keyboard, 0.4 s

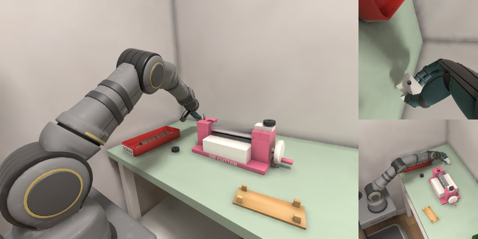R 91 247 808, 62 76 22, -31 -2 95, 28, tips 13 16 105, 18 57 105, 3 56 106. Base. Camera 313, -2 28 96, 100 8 0

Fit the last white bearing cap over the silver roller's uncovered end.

> d1 r102 s27 i5 e14 j8 x16 thumb 1 6 -2 index -1 -4 -1 middle 0 -2 -1
